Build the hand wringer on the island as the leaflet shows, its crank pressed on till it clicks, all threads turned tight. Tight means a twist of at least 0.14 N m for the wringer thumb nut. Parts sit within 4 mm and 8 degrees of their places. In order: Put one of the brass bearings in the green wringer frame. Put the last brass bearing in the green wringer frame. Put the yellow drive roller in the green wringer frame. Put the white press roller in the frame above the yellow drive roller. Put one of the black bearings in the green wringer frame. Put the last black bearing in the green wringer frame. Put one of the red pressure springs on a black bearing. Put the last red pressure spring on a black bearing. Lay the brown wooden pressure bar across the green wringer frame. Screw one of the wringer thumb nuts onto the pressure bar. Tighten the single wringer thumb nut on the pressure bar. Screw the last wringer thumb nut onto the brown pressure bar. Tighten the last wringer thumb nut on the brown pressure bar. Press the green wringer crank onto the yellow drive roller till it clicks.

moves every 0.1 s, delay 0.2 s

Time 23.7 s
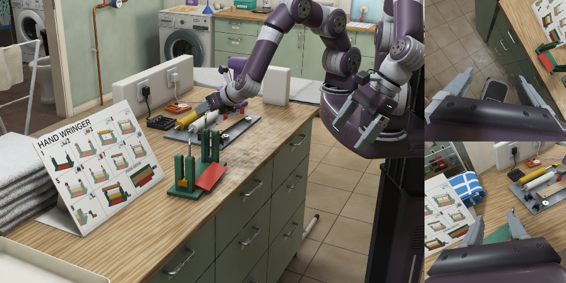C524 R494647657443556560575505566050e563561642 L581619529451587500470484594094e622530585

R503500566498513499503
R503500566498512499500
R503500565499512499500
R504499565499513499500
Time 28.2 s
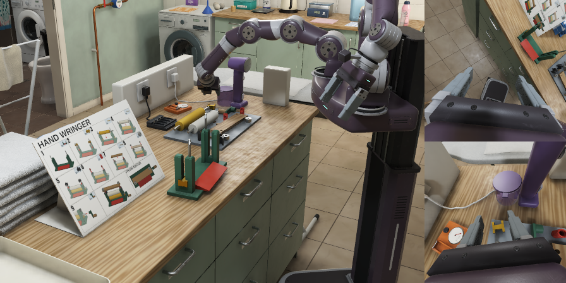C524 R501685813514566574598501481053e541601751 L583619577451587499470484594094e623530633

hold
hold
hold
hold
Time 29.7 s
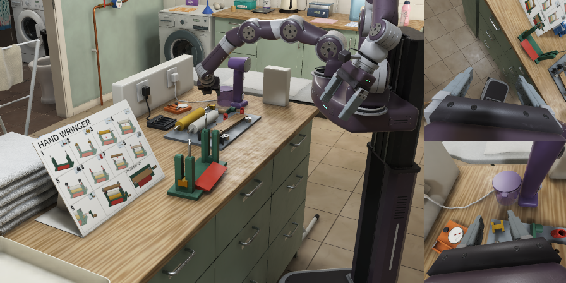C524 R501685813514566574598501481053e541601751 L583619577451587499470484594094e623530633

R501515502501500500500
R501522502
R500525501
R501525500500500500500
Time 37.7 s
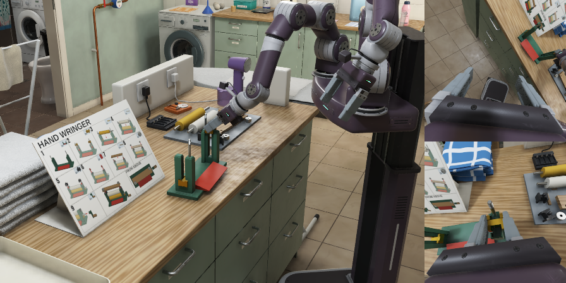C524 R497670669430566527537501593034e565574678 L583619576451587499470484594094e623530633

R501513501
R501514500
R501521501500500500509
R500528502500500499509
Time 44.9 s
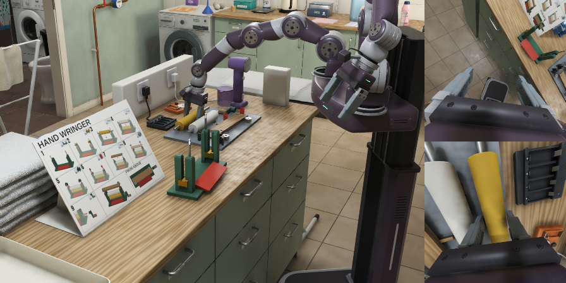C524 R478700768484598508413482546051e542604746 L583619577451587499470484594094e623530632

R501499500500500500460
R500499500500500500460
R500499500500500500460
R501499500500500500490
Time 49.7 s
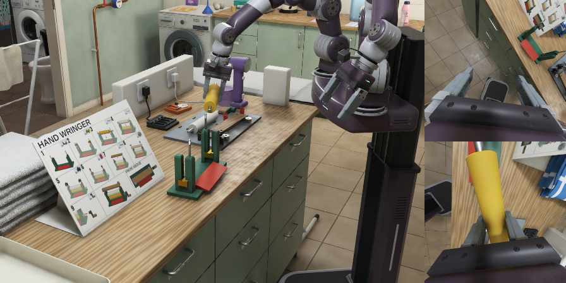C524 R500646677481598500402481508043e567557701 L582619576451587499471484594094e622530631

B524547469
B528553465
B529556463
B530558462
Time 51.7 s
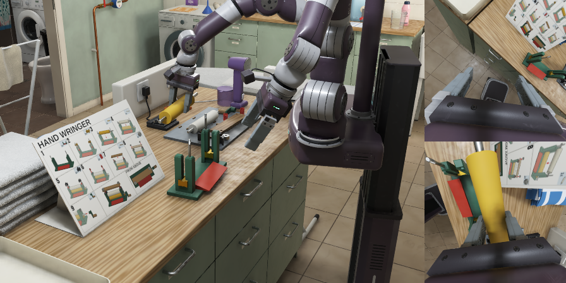C524 R472646651482598506408482536043e543557656 L521619531453587514499484599094e577530573

hold
hold
hold
hold
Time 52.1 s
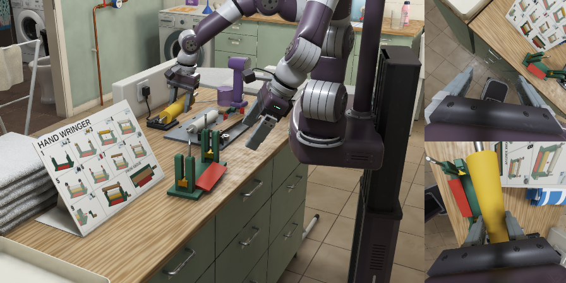C524 R473646652482598506408481536043e543557656 L522619532453587514499484599094e577530574

hold
R507499498
R513501495
R522505491
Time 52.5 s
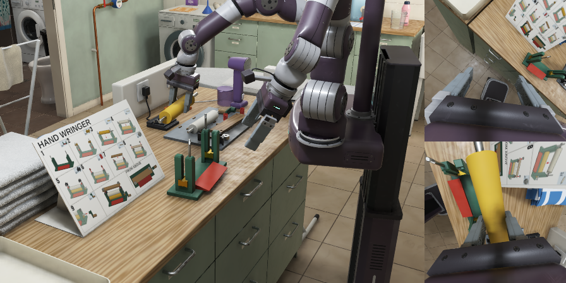C524 R473646652482598506408481536043e543557656 L522619532453587514499484599094e577530574

R530508488
R532512486500500499500
R529517488
R520526492
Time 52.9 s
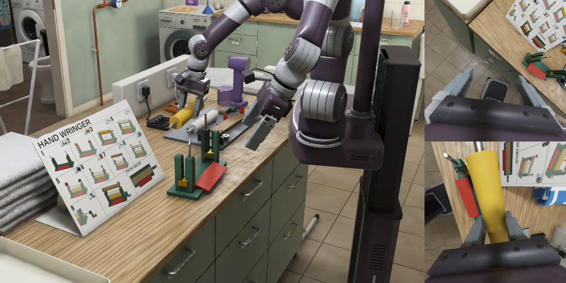C524 R482650647482598506409481536043e548555655 L522619532453587514499484599094e577530574

R511532496
R505535499
R501534500
R501526500
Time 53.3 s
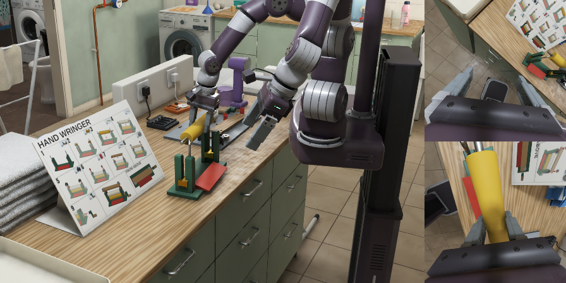C524 R489663644483598506408482536043e549558652 L522619532453587514499484599094e577530574

R501518500
R501514500
R502516500
R501522500
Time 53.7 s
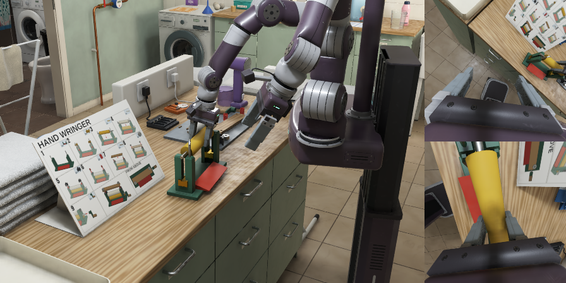C524 R489674644482598505408482536044e544565651 L522619532453587514499484599094e577530574

R501527500
R501522500
R502515500
R502505500
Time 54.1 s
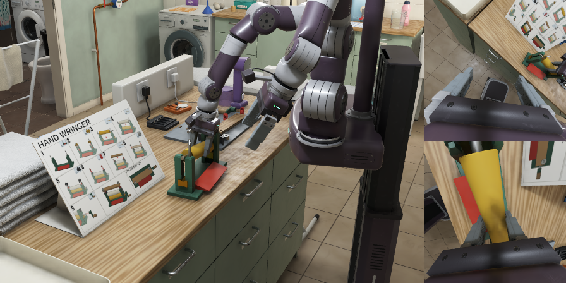C524 R489684644483598505410483539044e540571650 L522619532453587514499484599094e577530574

R502501500
hold
hold
R501500499
R501502499500495501500
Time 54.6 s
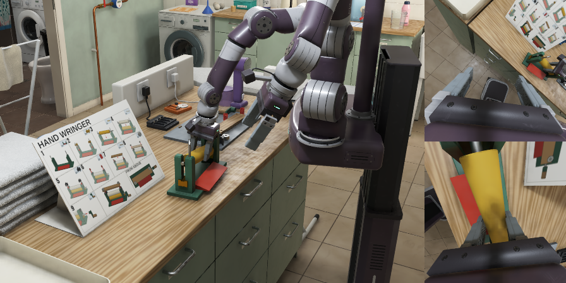C524 R489687644483598506410482539043e538574650 L522619532453587514499484599094e577530574

R501504499500494501500
R501498500500500500500
hold
hold
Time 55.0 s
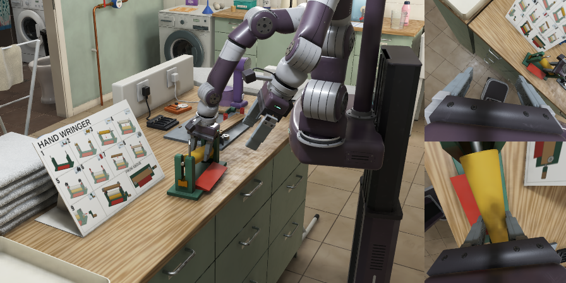C524 R489687644483598506410482539044e538574650 L522619532453587514499484599094e577530574

R501497500
hold
hold
R501498500
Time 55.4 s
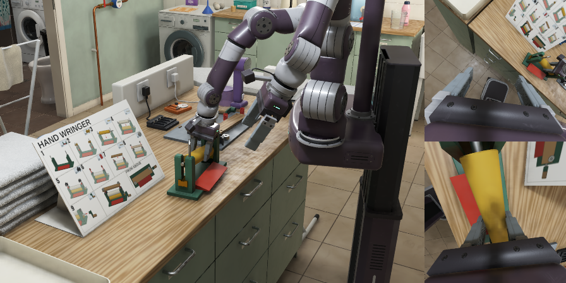C524 R489687644484598507409483539043e538574650 L522619532453587514499484599094e577530574

R501500500499498501500
R501501500499497501500
R501503500
R501506500499497501500
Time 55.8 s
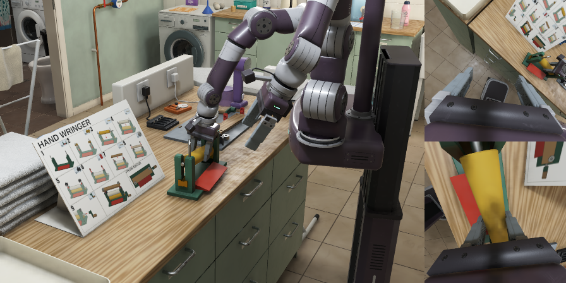C524 R489687644484598506409482538043e538574650 L522619532453587514499484599094e577530574

R501497500499499500500
R501493500499499500500
hold
hold
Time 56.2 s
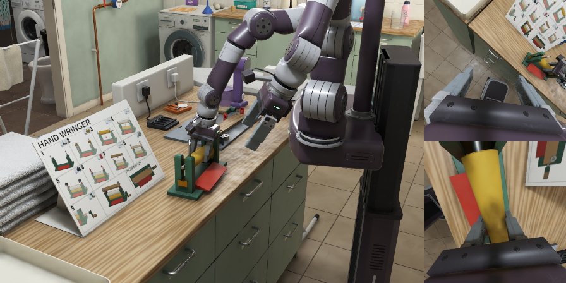C524 R489687644484599506409483538044e538575650 L522619532453587514499484599094e577530574

hold
hold
R501497500499498501500
R500498499499497502500
R500500498499496502500
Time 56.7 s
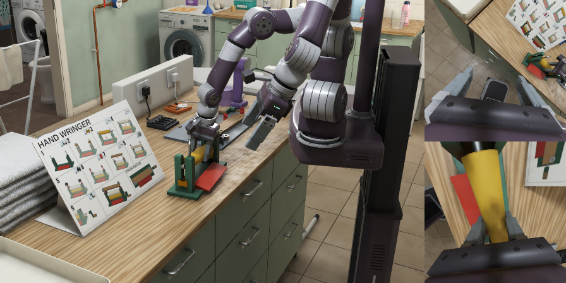C524 R489687644484598506409483538043e538574650 L522619532453587514499484599094e577530574

R499502498
R501498500500500500500
hold
R501497500
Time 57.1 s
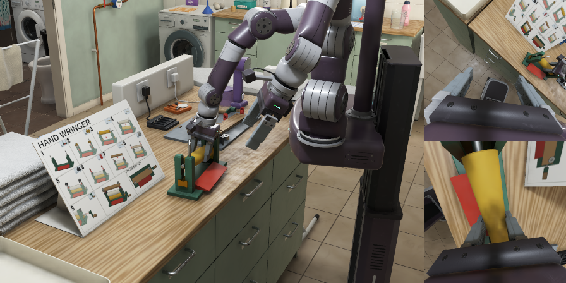C524 R489688644483598505409482538043e538575650 L522619532453587514499484599094e577530574

hold
hold
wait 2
R501498501500499500500
R501500502500498500500
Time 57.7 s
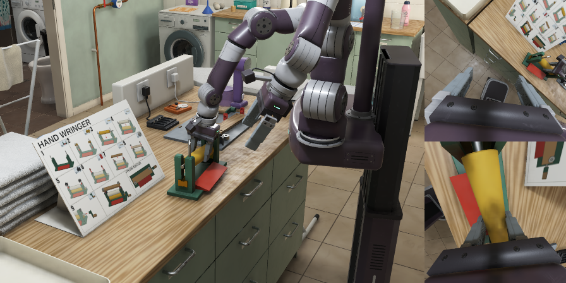C524 R489687644483598506409482538043e538574650 L522619532453587514499484599094e577530574

R501502502
R501503501
R501504501500498501500
R501504500
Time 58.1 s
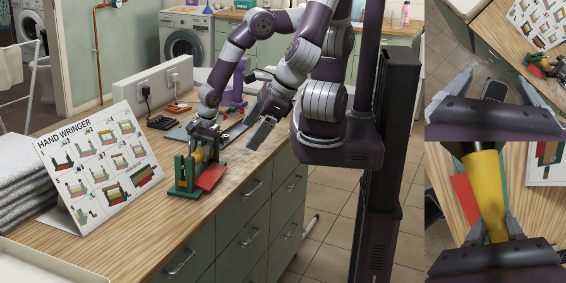C524 R489688644484598506409482538043e538575650 L522619531453587514499484599094e577530574

R500504500
R500504500
R500505499498498501500
R500505499
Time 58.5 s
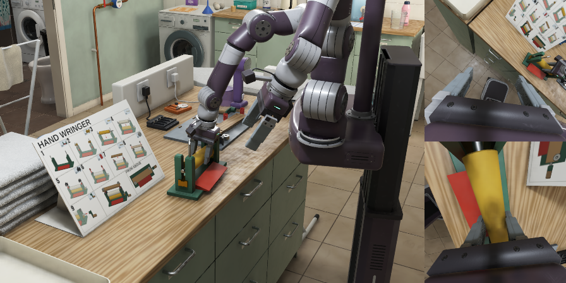C524 R489690644483598508409482537044e537577649 L522619531453587514499484599094e577530574

R501498501500500500500
R501498501499499500500
hold
hold
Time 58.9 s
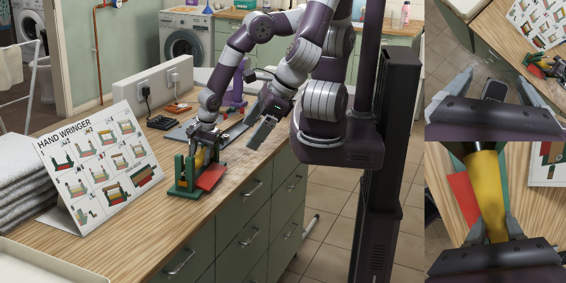C524 R489691644483598507409482537044e537577649 L522619532453587514499484599094e577530574

hold
hold
R500498500
R500497499498498501500
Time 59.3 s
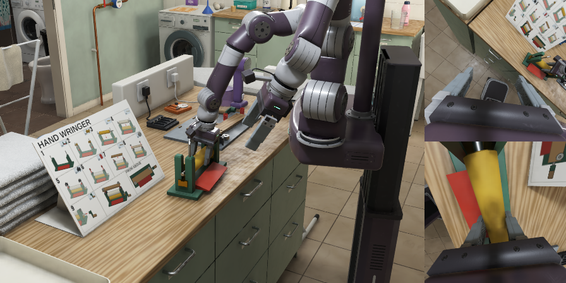C524 R489691644484598507409482537043e537577649 L522619532453587514499484599094e577530574

R500495498
R500494498498498502500
R499492498
R499491497
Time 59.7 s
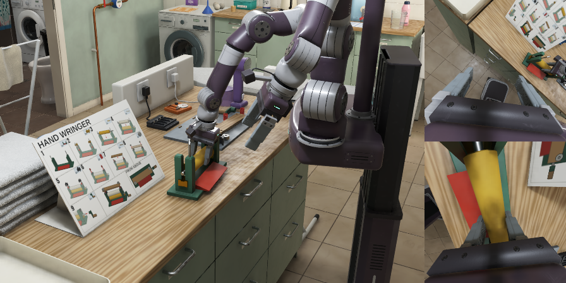C524 R489691644484598506409483537043e537577649 L522619532453587514499484599094e577530574

R499491496
R501498500499500501500
hold
hold
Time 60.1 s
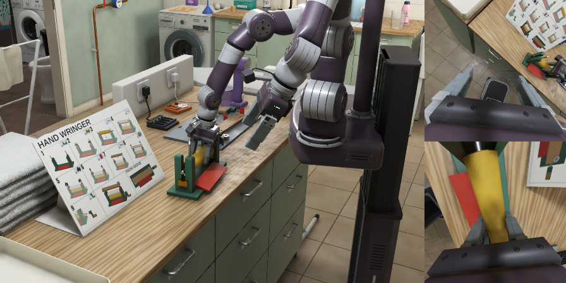C524 R489689644484598507409483537044e537576649 L522619532453587514499484599094e577530574

hold
hold
R501498500500500500500
hold
R502499501503500499500
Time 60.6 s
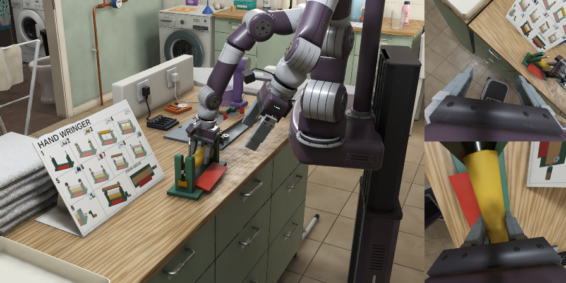C524 R489689644483598506409482537043e537576650 L522619532453587514499484599094e577530574

R502500502506500498500
R501501502505500498500
R501502501504500499500
R501503500
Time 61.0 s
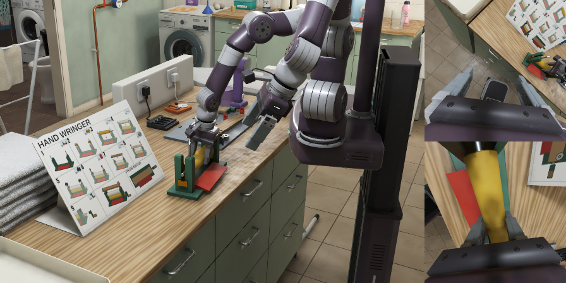C524 R489690644486598511408483536043e537577648 L522619532453587514499484599094e577530574

R501503500
R501503500
R502502501
R502500501
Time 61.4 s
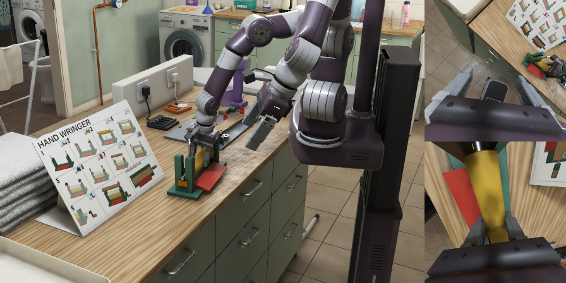C524 R489692644486598514408482536043e536580647 L522619532453587514499484599094e577530574

hold
R501498500
hold
R501500500500500500515
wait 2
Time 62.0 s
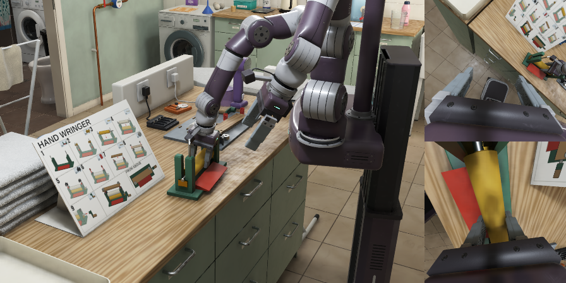C524 R489693644486598514408482535043e536580647 L522619532453587514499484599094e577530574

R501499501
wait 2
R501494501
R501487501
R501475501
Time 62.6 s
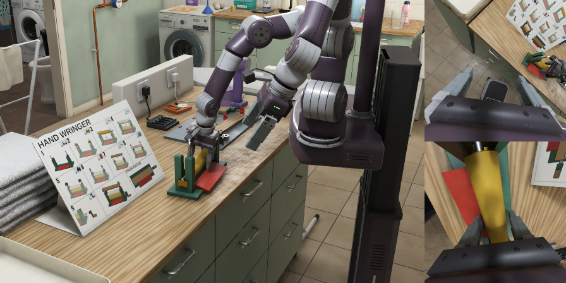C524 R489693644486598514408482535058e536580647 L522619532453587514499484599094e577530574

R501465501
R501458505
R501455511
R502457522500501500500
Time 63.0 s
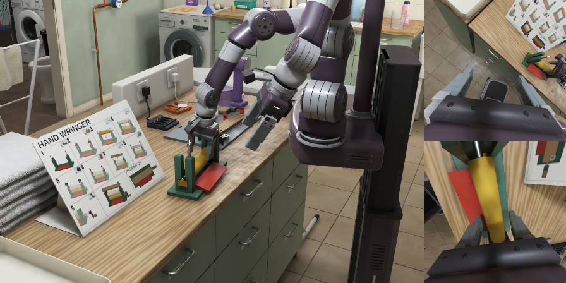C524 R489684644486598514408482535058e539573648 L522619532453587514499484599094e577530574

R502459532
R503462541500501501500
R503464547500502501500
R503467549500502501500
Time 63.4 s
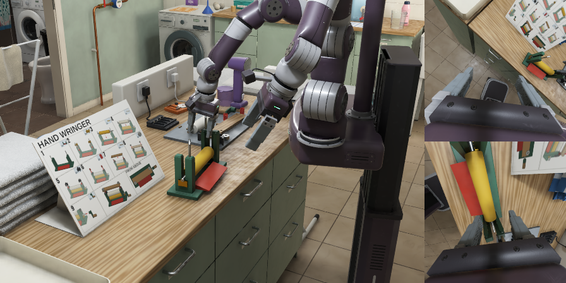C524 R490665653485598513409481536058e547560654 L522619531453587514499484599094e577530573

R503471550500501501503
R503484551500501501500
R503497552500502502500
R503512553500502502500
